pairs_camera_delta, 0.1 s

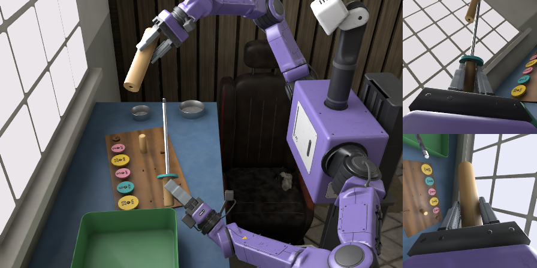R -157 -237 1156, -71 70 3, -52 -50 -69, 44. L -81 141 1066, -74 -65 15, -4 27 96, 26. Base. Camera 1734, 0 -82 -57

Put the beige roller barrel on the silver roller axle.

R: position x=+55 y=-13 z=+0 rotation rx=+6.8 ry=-4.7 rz=-8.1 grip=-10 | L: position x=+1 y=-1 z=+0 rotation rx=+0.1 ry=-0.1 rz=+0.1 grip=-26
